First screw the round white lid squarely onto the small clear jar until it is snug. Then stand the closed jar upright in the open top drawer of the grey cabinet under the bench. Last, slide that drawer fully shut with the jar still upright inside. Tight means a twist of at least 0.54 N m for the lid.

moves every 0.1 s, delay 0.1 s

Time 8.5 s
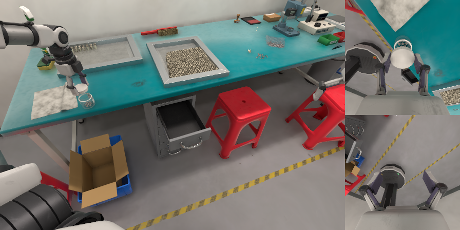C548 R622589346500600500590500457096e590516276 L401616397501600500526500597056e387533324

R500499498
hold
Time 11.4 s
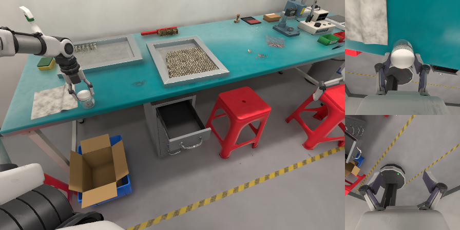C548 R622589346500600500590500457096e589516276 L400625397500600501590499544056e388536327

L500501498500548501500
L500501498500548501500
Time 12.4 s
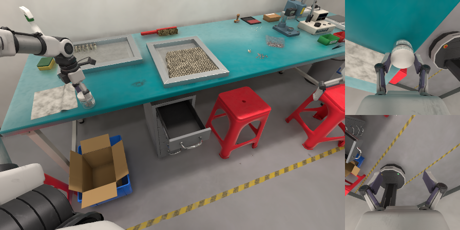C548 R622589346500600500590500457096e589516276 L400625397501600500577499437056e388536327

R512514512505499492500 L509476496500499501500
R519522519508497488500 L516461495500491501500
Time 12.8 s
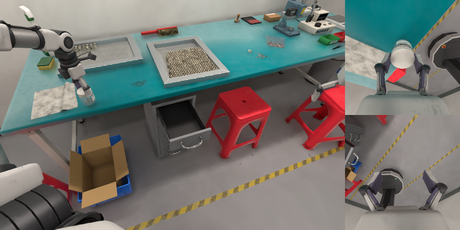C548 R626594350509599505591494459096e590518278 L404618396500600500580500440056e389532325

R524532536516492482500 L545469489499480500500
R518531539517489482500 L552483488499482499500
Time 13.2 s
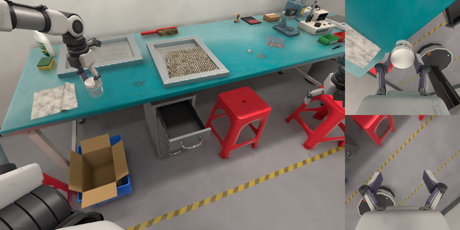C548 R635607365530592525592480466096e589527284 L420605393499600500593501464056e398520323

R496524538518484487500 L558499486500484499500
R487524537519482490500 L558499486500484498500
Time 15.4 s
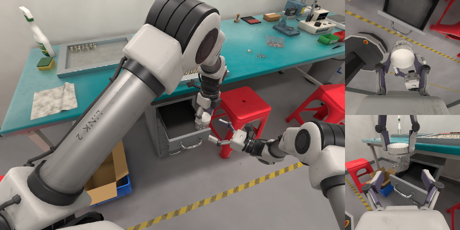C548 R543647365416501554554500584090e579576299 L532633370499600500576501565056e502526319

L500499499
R500499499
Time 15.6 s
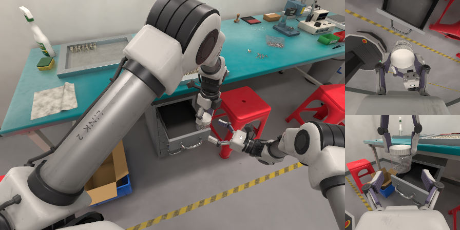C548 R543646364416500554554500584090e579576299 L532633370500600500576500565056e502526319

hold
hold
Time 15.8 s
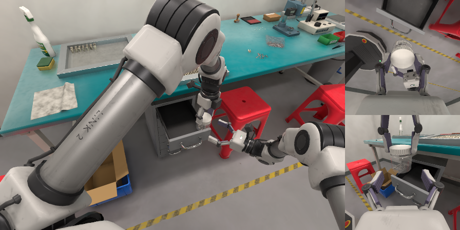C548 R543646364416500554554500584090e579576299 L532633370500600500576500565056e502526319

R499498498 L499500501
hold
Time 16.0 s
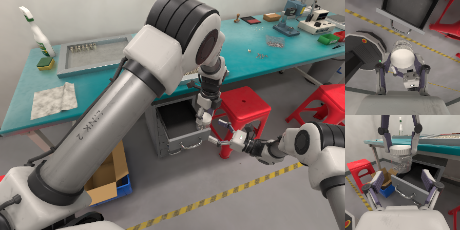C548 R543646364416500554554500584090e579576299 L532634370500600500576500565056e502526319

hold
hold
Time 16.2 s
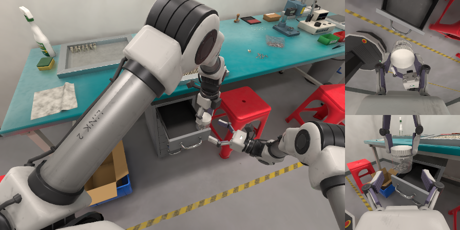C548 R543646364416500554554500584090e579576299 L532634371500600500576500565056e502527320

hold
R491499504500500500494
R482499510500500500490
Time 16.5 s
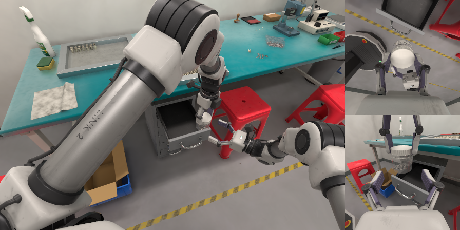C548 R543646364416500553553500584090e579576299 L532634371500600500576500565056e502527320

R476499514
R475499514501500500496
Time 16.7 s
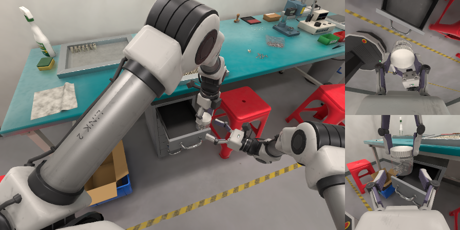C548 R540646366415500553553500585080e577577300 L532634371500600500576500565056e502527320

R476499514
R479499512500500500500
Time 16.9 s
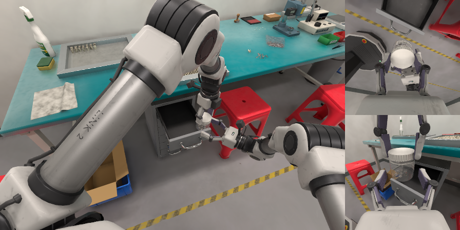C548 R535646369415500553553500585076e573578300 L532634371500600500576500565056e502527320

R487498507
hold
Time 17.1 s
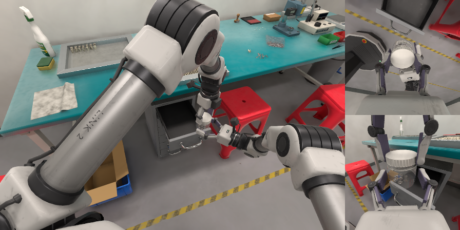C548 R531646372415500553553500585076e570580301 L532634371500600500576500565056e502527320

hold
R500499498500500500460
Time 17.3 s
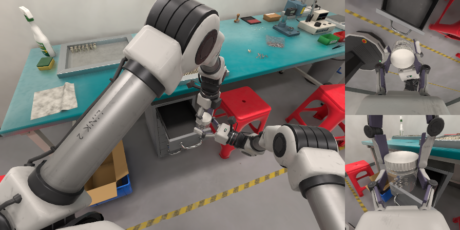C548 R529646373415500553553500585076e569580301 L532634371500600500576500565056e502527320

R500499499500500500460 L500499499
R500499499500500500460
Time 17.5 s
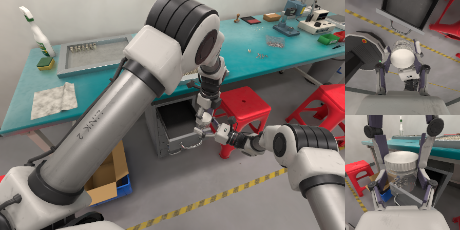C548 R529646373415500553553500585075e569580301 L532634371500600500576500565056e502527320

R500499499500500500460
R500499499500500500490 L500499499500502500500
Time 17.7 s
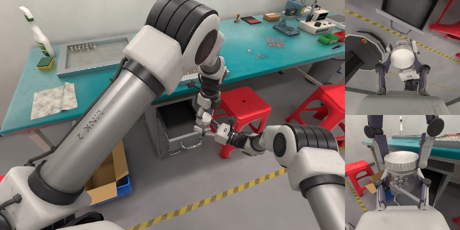C548 R529646373415500553553500585057e569580301 L532634371500600500576500565056e502527320

R500499499500500500490 L500499499500508500500
R500499499500500500490 L500499499500517500500
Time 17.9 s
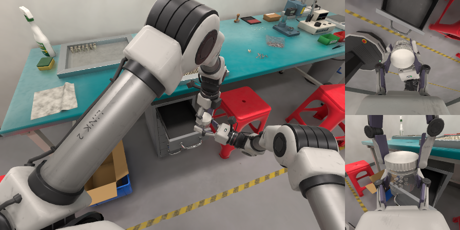C548 R529646373415500553553500585057e569580301 L532634371500600500576500565056e502527320

L499499499500533500500
L499499499500546500500
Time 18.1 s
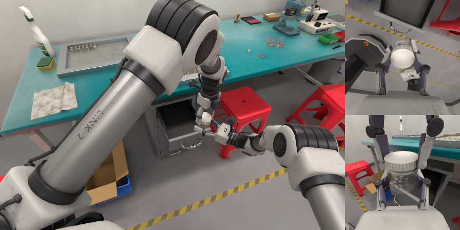C548 R530646373415500553553500585057e569580301 L532634371500600500582500557056e502527320

L499499499501553500500
L500499499501555500500
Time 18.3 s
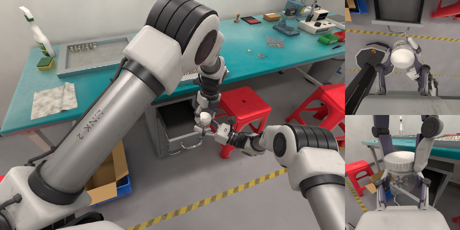C548 R529646373415500553553500585057e569580301 L532634371500600499598500520056e502527320

L500499499501556500500
L500499499501555500500
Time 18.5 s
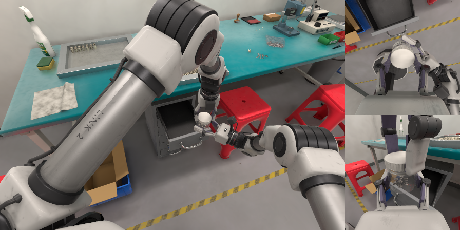C548 R530646373415500553553499585057e569580301 L532634371500600500598500481056e502527320

L500499499501554500500
L500499499501555500500
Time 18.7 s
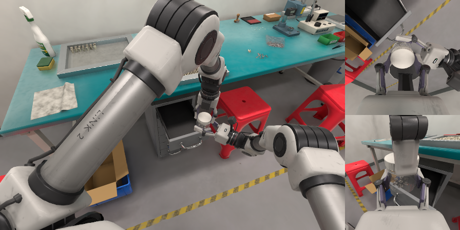C548 R530646373415500553553499585057e569580301 L532634371500600500589500454056e502527320

L500499499501555500500
L500499499501555500500
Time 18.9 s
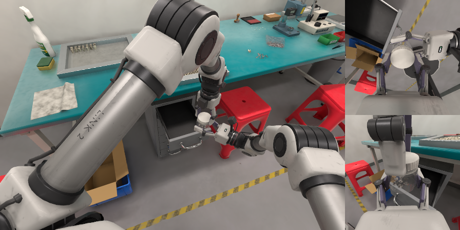C548 R530646373415500553553499585057e569580301 L532634371500600500565500424056e502527320

L500498499501556499500
L500498499501555499500
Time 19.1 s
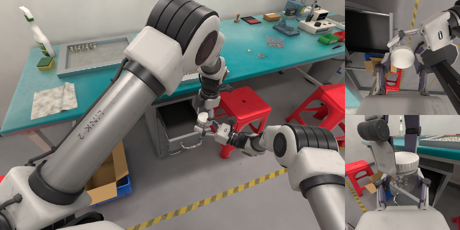C548 R530646373415500553553499585057e570580301 L532634371499600500533500406056e502527320

L500498499501547499500
R499500499499500501500 L500498499501540499500
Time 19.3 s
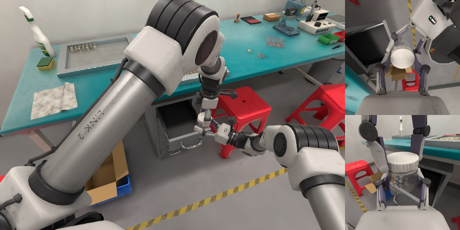C548 R530646373415500553553499585057e569580301 L532634371500600500494500400056e502527320

L500498499501533499500
L500498498501528499500
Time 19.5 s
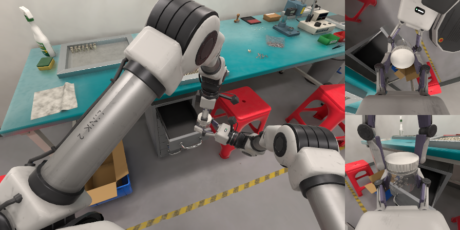C548 R530646373415500553553499585057e569579301 L532634371499600500467500406056e502527320

L500498498501524499500
L500498499501520499500
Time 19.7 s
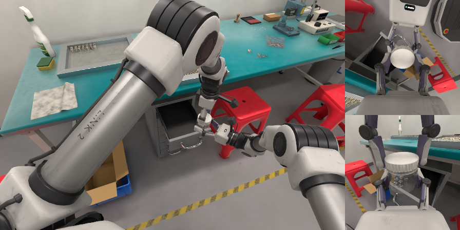C548 R530646373416500555555499584057e569579301 L532634371499600500450500413056e502527320

L500497499500514499500
hold
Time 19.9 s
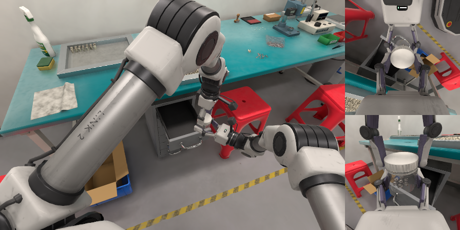C548 R530646373417500556556499583057e569579301 L532634371500600500438500422056e502527320

hold
hold
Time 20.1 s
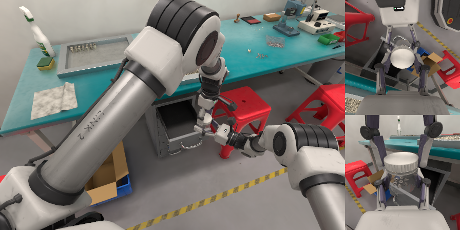C548 R530646373417501556556499583057e569579301 L532634371500600500436500423056e502527320

R499499498500497501529
hold
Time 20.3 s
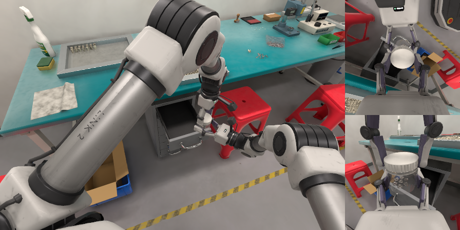C548 R530646373417501556556499583057e569579301 L532634371500600500436500423056e502527320

L499498499
hold
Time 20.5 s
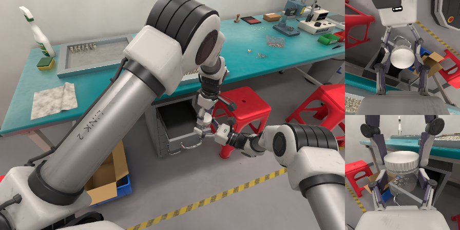C548 R529646373416500554554500584086e569579301 L532634371500600500434500425056e502527319

hold
hold
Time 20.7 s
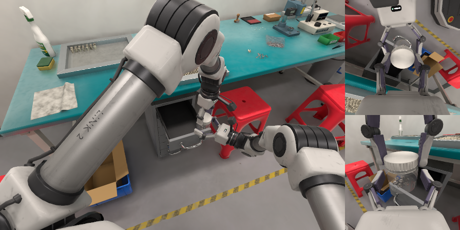C548 R529646373416500554554500584086e569580301 L532634371500600500434500425056e502527319

R504499496
R512499491
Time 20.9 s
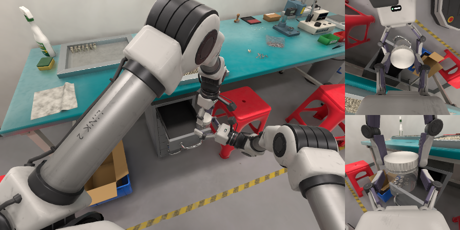C548 R530646373415500553553500585086e569580301 L532634371500600500434500425056e502527320

R522499485 L494499503500497500500
R531498480 L484500511500490500500
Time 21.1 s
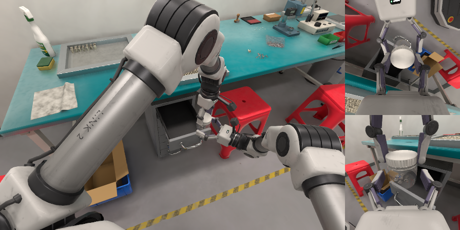C548 R534646370416500554554500584086e573578301 L532634371500600500435500424056e502527320

R535498477 L476503520500482500500
R536499476 L474506527500474501500
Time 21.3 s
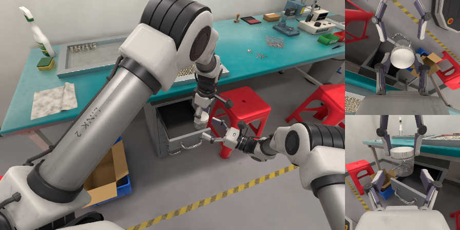C548 R541646366416500554554500584086e578576300 L527634375501600500444500417056e497527324

R533499478 L477509530500469501500
R526499483 L483511529501467501500
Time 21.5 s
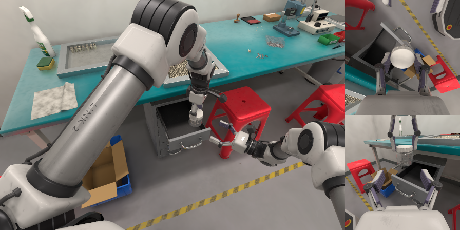C548 R547646362416500554554500584086e581576299 L523636380500600499458499409056e495528327

R517499488 L487513528501466501500
R508499494 L490514527501467500500
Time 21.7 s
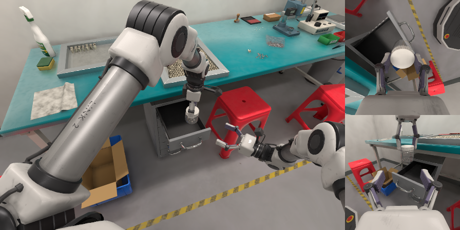C548 R551646359416500554554500584086e585575297 L520638386500600499480499402056e492532331

L492515526501467500500
L492517524501467500500
